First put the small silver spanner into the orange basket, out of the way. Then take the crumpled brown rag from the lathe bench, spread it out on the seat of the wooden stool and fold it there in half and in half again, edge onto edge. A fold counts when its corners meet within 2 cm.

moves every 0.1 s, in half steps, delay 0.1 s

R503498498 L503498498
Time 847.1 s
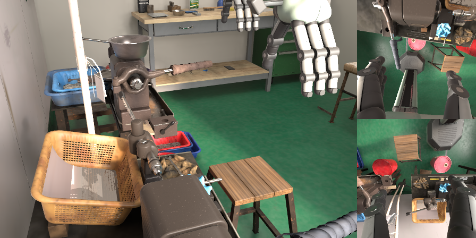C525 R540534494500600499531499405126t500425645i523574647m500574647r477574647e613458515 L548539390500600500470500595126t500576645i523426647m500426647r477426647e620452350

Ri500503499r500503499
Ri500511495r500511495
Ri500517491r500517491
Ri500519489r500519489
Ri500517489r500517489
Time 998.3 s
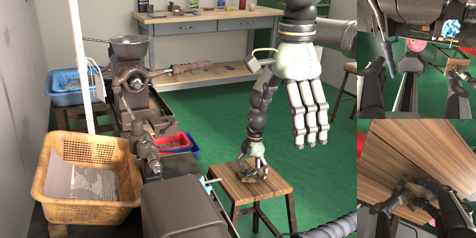C525 R569689529495600492587501450068t500473645i523508647m500559647r477497638e604548544 L548562390500600500470500595126t500576645i523426647m500426647r477426647e620476350

Ri500507502
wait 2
Ri500506502
Ri500505502
Ri500504502
hold
Rt500489500i500510501
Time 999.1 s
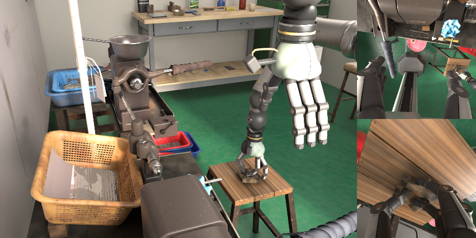C525 R569689529494600492587501450066t500475645i523509646m500559647r477497638e604548544 L548562390500600500470500595126t500576645i523426647m500426647r477426647e620476350

Rt500486500i500508500
Ri500507499
Ri500507499
Ri500508500
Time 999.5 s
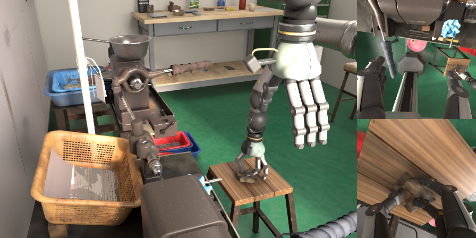C525 R570689529494599492587501450076t500464645i523514645m500559647r477496638e604548544 L548562390500600500470500595126t500576645i523426647m500426647r477426647e620476350

Ri500503501
Ri500500502
Ri500497502
Ri500494501
Ri500494501
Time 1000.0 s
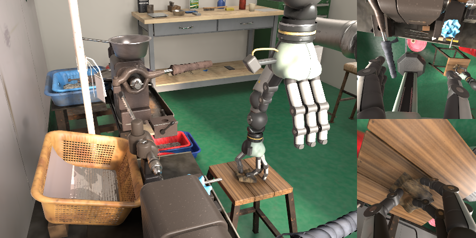C525 R570689529495600492587500450079t500462645i523515646m500559647r477496638e604548544 L549561390500600500470500595126t500576645i523426647m500426647r477426647e620476350

hold
Ri500500502
Ri500505503
Rt500511500i500510503
Rt500514500i500511502
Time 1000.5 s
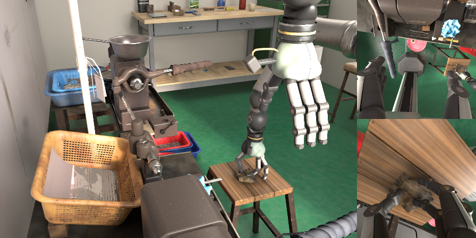C525 R570689529495600492587500450079t500461645i523511647m500559647r477496638e604548544 L549562390500600500470500595126t500576645i523426647m500426647r477426647e620476350

Ri500510501
Ri500509500
Ri500510501
hold
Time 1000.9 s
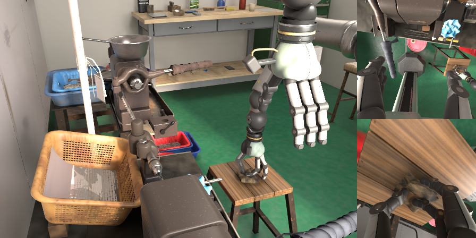C525 R569689529494600492587501450067t500474645i523518646m500559647r477496638e604548544 L548562390500600500470500595126t500576645i523426647m500426647r477426647e620476350

Ri500505502
Ri500501502
Ri500496502
Ri500493501
Ri500493501
Ri500493501
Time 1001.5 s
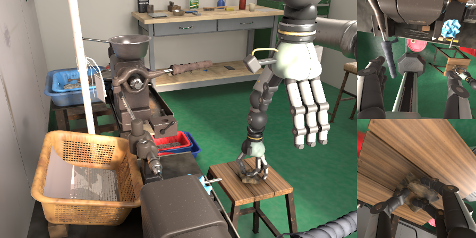C525 R570689529495600492587500450066t500475645i523517647m500559647r477496638e604548544 L549561390500600500470500595126t500576645i523426647m500426647r477426647e620476350

Ri500496500
Ri500499500
Ri500505500
Ri500507499
R502494499i500507499
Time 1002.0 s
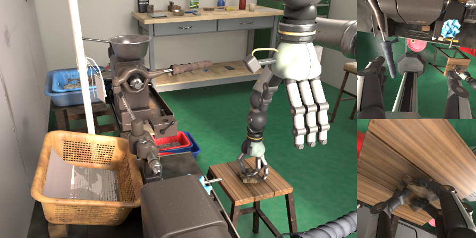C525 R570689529495600492587500450065t500476645i523512646m500559647r477496638e604548544 L548562390500600500470500595126t500576645i523426647m500426647r477426647e620476350

R503482498i500508499
R503472501i500503501
R504460500500502500500i500500501
R507460503500508500500i500498501
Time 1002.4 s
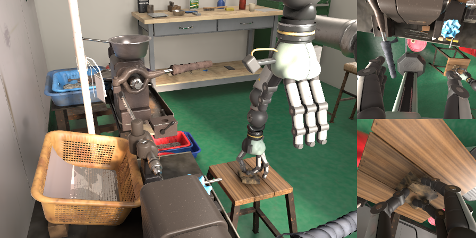C525 R570686529495599491587500450065t500475645i523519645m500559647r477496638e604545545 L548562390500600500470500595126t500576645i523426647m500426647r477426647e620476350

R510476508499518503500
R513488513499524503500i500498500
R510494512499518503500
R505498504500508500500
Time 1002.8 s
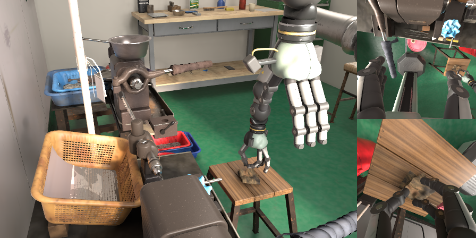C525 R572680531492599492579502439065t500475645i523517646m500559647r477496638e606538545 L548561390500600500470500595126t500576645i523426647m500426647r477426647e620476350

hold
hold
hold
R504498502500504500500
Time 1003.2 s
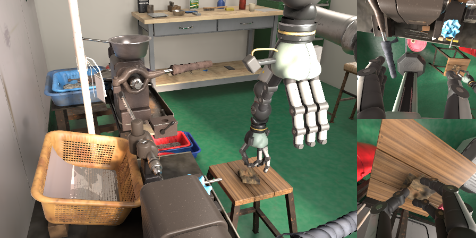C525 R572681531492599492578501437065t500475645i523516646m500559647r477496638e606538545 L548562390500600500470500595126t500576645i523426647m500426647r477426647e620476350

R505498504500508500500
R508496509501514502500
R511496510499518503500
R512498511499518503500
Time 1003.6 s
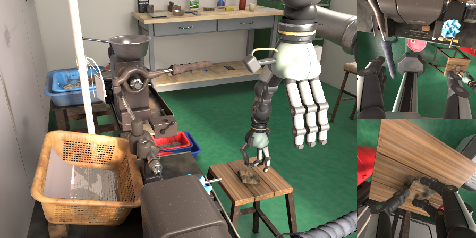C525 R573680533491599493572502431065t500475645i523516646m500559647r477496638e607537545 L548562390500600500470500595126t500576645i523426647m500426647r477426647e620476350

R511498510499518503500
R510498508501514502500
R506498506500510500500
hold
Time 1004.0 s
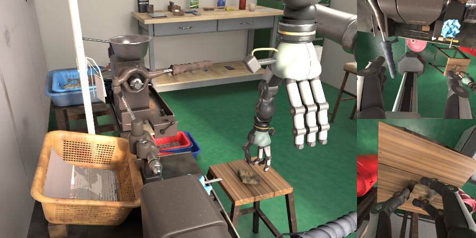C525 R575680535489599494564503423065t500475645i523516646m500559647r477496638e607536545 L548562390500600500470500595126t500576645i523426647m500426647r477426647e620476350

hold
hold
Rt500485500i500485494m500485501
Rm500484501
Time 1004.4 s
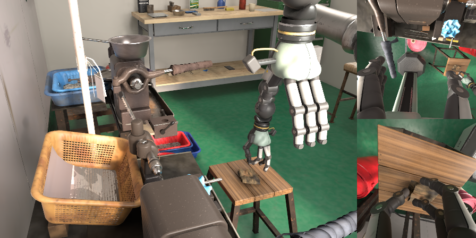C525 R574680535489599494563502422065t500474645i523514645m500556647r477496638e607536545 L548562390500600500470500595126t500576645i523426647m500426647r477426647e620476350

Ri500486494m500484501
Ri500489495m500487501
Rm500488501
Rm500489501
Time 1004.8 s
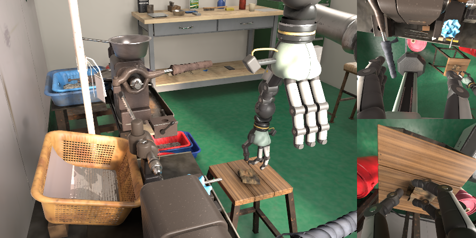C525 R574680535489599494563502422060t500462645i523499639m500540648r477496638e607536545 L548562390500600500470500595126t500576645i523426647m500426647r477426647e620476350

Ri500498499m500489500
Rm500489500
Rm500488499
Rm500489499
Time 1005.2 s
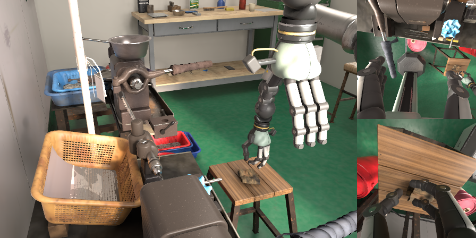C525 R574680535489599494563502422048t500461645i523496638m500527649r477496638e607536545 L548562390500600500470500595126t500576645i523426647m500426647r477426647e620476350

Rm500489499
Rm500489499
Rt500496500i500508505r500498498
Rm500485494
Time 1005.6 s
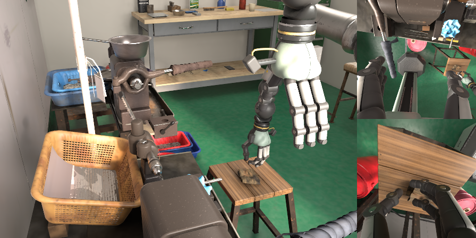C525 R574680535489599494563502422035t500460645i523497639m500513648r477496637e607536545 L548562390500600500470500595126t500576645i523426647m500426647r477426647e620476350

Rt500497500i500507505m500486494r500498499
Ri500505504
Ri500504504m500493495
Ri500504503m500495496
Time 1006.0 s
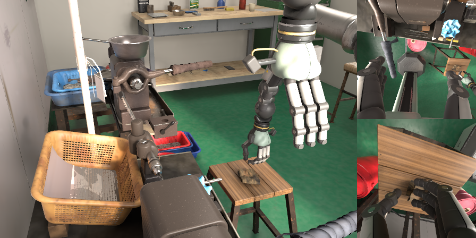C525 R574680535489599494563502422024t500458645i523505644m500500642r477495636e607536545 L548562390500600500470500595126t500576645i523426647m500426647r477426647e620476350

Rm500496496
Rm500497496
hold
hold
R500498493499498498500
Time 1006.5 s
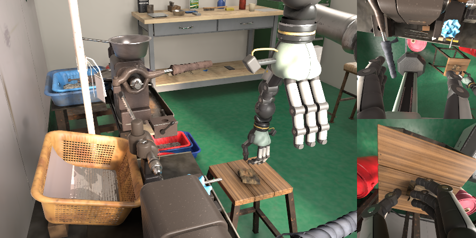C525 R574680535489599494563502422019t500458645i523508646m500495636r477494636e607536545 L548562390500600500470500595126t500576645i523426647m500426647r477426647e620476350

R499498487500494496500
R497498481498492494500
R497498476496492490500
R497498481497492492500
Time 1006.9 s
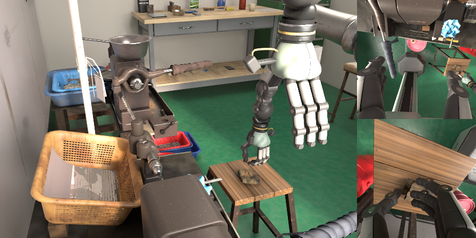C525 R574680532493599492566499425019t500458645i523508646m500495636r477494636e607537545 L548562390500600500470500595126t500576645i523426647m500426647r477426647e620476350

R500498488498494494500
R500498493
hold
R502498499
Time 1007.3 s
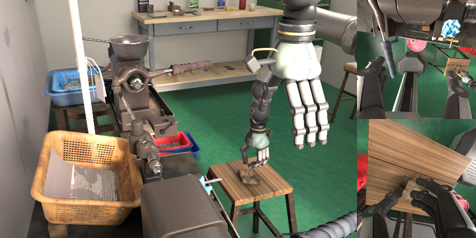C525 R573680530498600491569495427019t500458645i523508646m500495636r477494636e606539545 L548562390500600500470500595126t500576645i523426647m500426647r477426647e620476350

hold
Ri500495497
hold
hold
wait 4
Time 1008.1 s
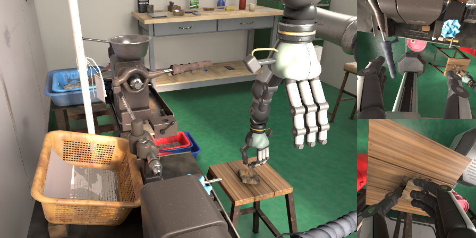C525 R573680530498600491569495427019t500458645i523503643m500495636r477494636e606539545 L548562390500600500470500595126t500576645i523426647m500426647r477426647e620476350

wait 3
R502502499499504503500
R502506499498510504500
R503512498497516507500
R502518496497520507500
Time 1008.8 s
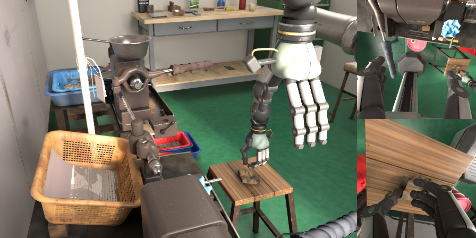C525 R573682530494599490563496423019t500458645i523503643m500495636r477494636e606539545 L548562390500600500470500595126t500576645i523426647m500426647r477426647e620476350

R502520496497518507500
R503520498499514506500
R503520498498508504500
R503520498
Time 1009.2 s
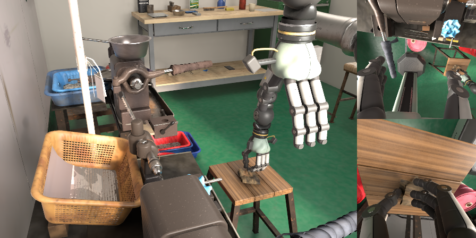C525 R573686529490599489555497417019t500458645i523503643m500495636r477494636e606542545 L548562390500600500470500595126t500576645i523426647m500426647r477426647e620476350

R500516500
R500510500
hold
R502502499
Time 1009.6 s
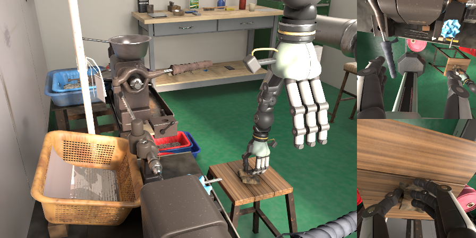C525 R573689529489599489555497416019t500458645i523503643m500495636r477494636e605545545 L548562390500600500470500595126t500576645i523426647m500426647r477426647e620476350

hold
Rt500498501
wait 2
Rm500494494r500495495
Rt500497500
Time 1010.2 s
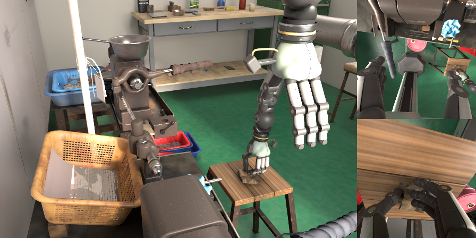C525 R573689529489599489555497416018t500458645i523503643m500494635r477494635e605545545 L549562390500600500470500595126t500576645i523426647m500426647r477426647e620476350

Rm500495494r500496495
Rm500497496r500498497
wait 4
Rt500498500
hold
hold
R502500499499500503500
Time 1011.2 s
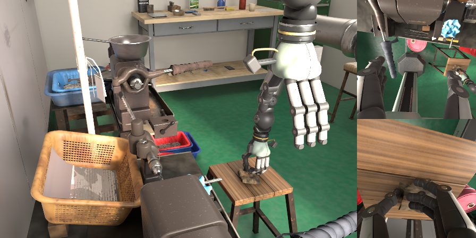C525 R573690529489599489555497416012t500458645i523503643m500488628r477489630e605545545 L548562390500600500470500595126t500576645i523426647m500426647r477426647e620476350

R502500499499502506500
R503500501497502507500t500499500
R503500501498500508500
Rt500501501
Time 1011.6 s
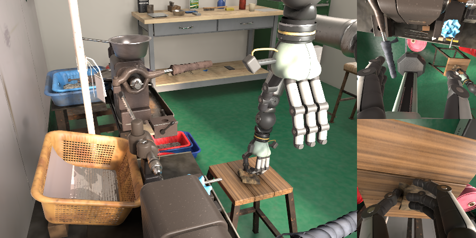C525 R573690529485598489554499416013t500457645i523502643m500488628r477489630e605545545 L548562390500600500470500595126t500576645i523426647m500426647r477426647e620476350

Rt500501500i500502501
Ri500503502
hold
Ri500505503
hold
Ri500506504
R502502499499500498500
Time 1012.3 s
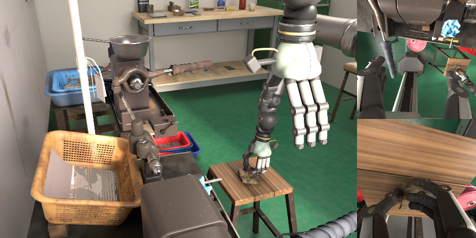C525 R573690529483598489554500416012t500458645i523502643m500488628r477489630e605545545 L548562390500600500470500595126t500576645i523426647m500426647r477426647e620476350

R502502499496500498500i500506504
hold
Ri500507503
hold
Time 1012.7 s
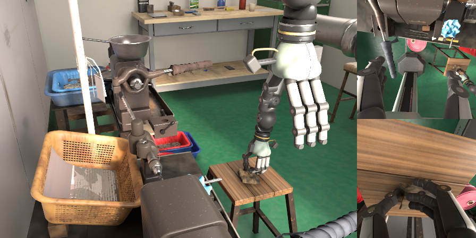C525 R573689529485598487554498416012t500458645i523503643m500488628r477489630e605545545 L548562390500600500470500595126t500576645i523426647m500426647r477426647e620476350

hold
Rt500519500
Rt500518501i500507503
Rt500518500
Rt500518499
R504504495t500518498i500503502
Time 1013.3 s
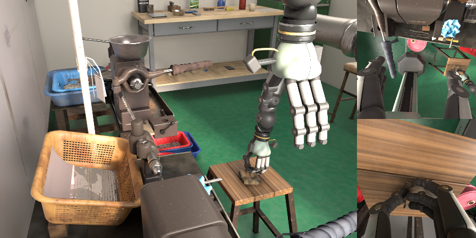C525 R573689530484598488554498416000t500473646i523504644m500488628r477489630e605545545 L548562390500600500470500595126t500576645i523426647m500426647r477426647e620476350

Rt500518497i500501502
Rt500519495i500500501
Ri500499501
Rt500497500i500499500
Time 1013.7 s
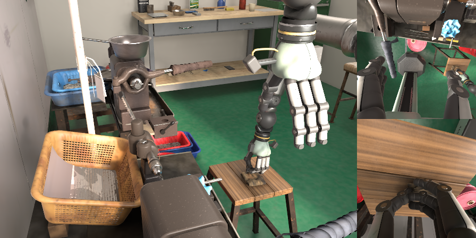C525 R573689529484598488554498416000t500485645i523503643m500492630r477489630e605545545 L549562390500600500470500595126t500576645i523426647m500426647r477426647e620476350

Ri500499499
Rt500494499
Rt500492500
Rt500491499i500501500
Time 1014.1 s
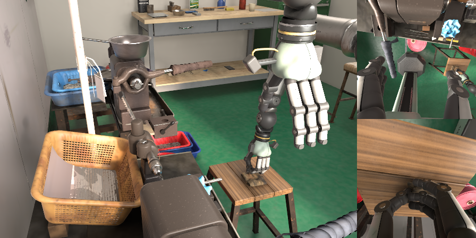C525 R573690529484598487554498416000t500480645i523502642m500490629r477489630e605545545 L549562390500600500470500595126t500576645i523426647m500426647r477426647e620476350

hold
Rt500497501i500501501
Rt500502501
Rt500507502i500503503m500508507r500506506
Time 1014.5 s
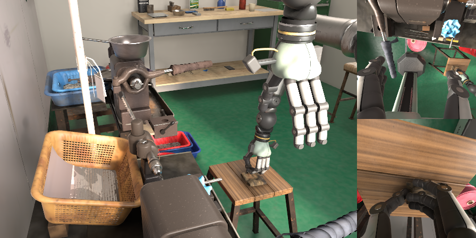C525 R573690529484598487554498416000t500476644i523502642m500488628r477489630e605545545 L548562390500600500470500595126t500576645i523426647m500426647r477426647e620476350

Rt500511502
Rt500512502i500503503m500508507r500506506
Rt500513500i500503502m500505505r500505505
Rt500509498i500501501m500504504
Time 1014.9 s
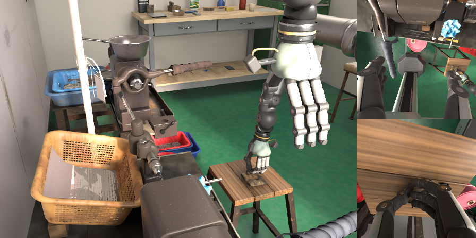C525 R573689530484598488554499416000t500485647i523504644m500496635r477496637e605545545 L549562390500600500470500595126t500576645i523426647m500426647r477426647e620476350

Rt500503496i500500499m500503504
hold
Rt500493498i500499499m500502503
Rt500488499m500503504
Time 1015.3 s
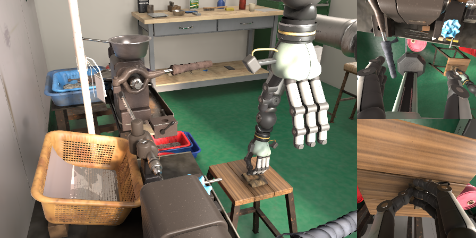C525 R573690529484598487554498416000t500485644i523502642m500499639r477498639e605545545 L548562390500600500470500595126t500576645i523426647m500426647r477426647e620476350

Rt500486499
Rt500485500m500503504
Ri500502502m500503503
Rt500498502i500503503
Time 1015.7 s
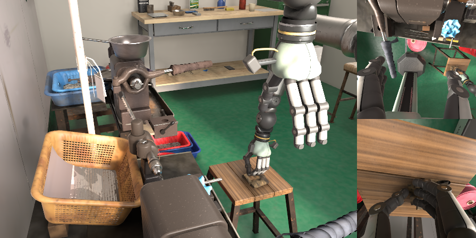C525 R573690529485598487554498416014t500471644i523501642m500503644r477498639e605545545 L548562390500600500470500595126t500576645i523426647m500426647r477426647e620476350

hold
Ri500502501
R502494499i500502501
R503484498i500503501
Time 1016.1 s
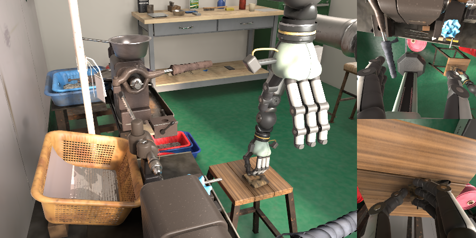C525 R573689529484598488554498416015t500472645i523502643m500504644r477498639e605545545 L549562390500600500470500595126t500576645i523426647m500426647r477426647e620476350

R502468499i500501500
R502456499i500499499
R502468496
R502486499
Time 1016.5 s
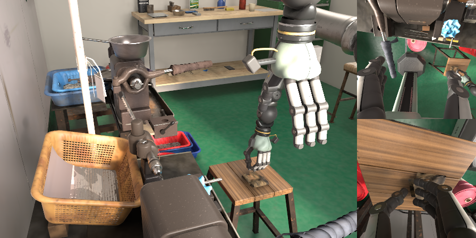C525 R573683529484598487554498416014t500472646i523503643m500504644r477498639e606539545 L548562390500600500470500595126t500576645i523426647m500426647r477426647e620476350

hold
hold
R502500499
hold
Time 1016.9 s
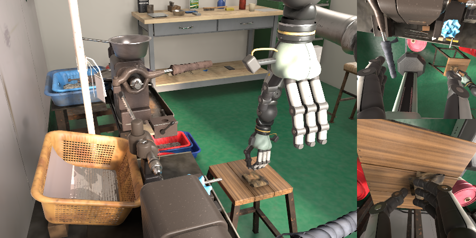C525 R573682529484598487554497416014t500472646i523503643m500504644r477498639e607538545 L548562390500600500470500595126t500576645i523426647m500426647r477426647e620476350

R502496499
R502492499
R502488499
R502486499
R502488499
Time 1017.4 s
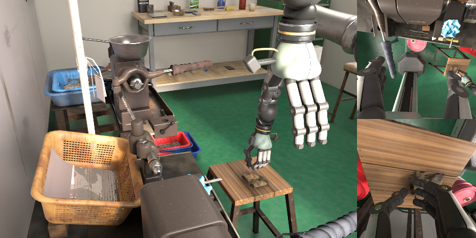C525 R573681529484598487554498416014t500472646i523503643m500504644r477498639e607536545 L548562390500600500470500595126t500576645i523426647m500426647r477426647e620476350

hold
R502496499
hold
hold
R502496499503498498500t500507499i500516504m500515502r500519507
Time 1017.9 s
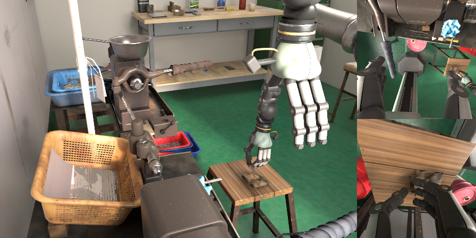C525 R573680529484598487554498416014t500472646i523503643m500504644r477498639e607535545 L548562390500600500470500595126t500576645i523426647m500426647r477426647e620476350

R503492501506496494500t500504499i500519503m500518502r500522507
R504486502508494490500t500500499i500520503m500518501r500525506
R504484502511492488500t500494500i500516501m500515501r500519503
R504484502513492487500t500490500i500514500m500514500r500516501
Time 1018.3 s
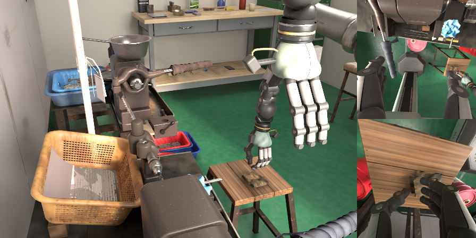C525 R574678529489599490557498418026t500476645i523519646m500519646r477517645e607535544 L548562390500600500470500595126t500576645i523426647m500426647r477426647e620476350

R504484502513492487500t500488500i500513500m500513500r500514500
R506486501510494489500t500487500i500513500m500513500r500513500
R504490500507496493500t500487500i500512500m500512500r500513500
R503496501t500488500i500511500m500511500r500511500
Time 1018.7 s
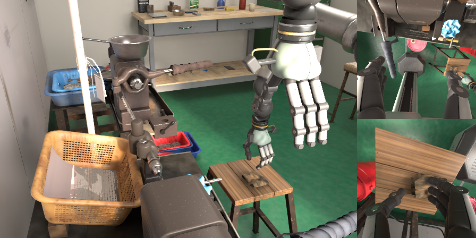C525 R575675530499600499561500421056t500463645i523536646m500536646r477536647e606534544 L548562390500600500470500595126t500576645i523426647m500426647r477426647e620476350

hold
hold
hold
hold
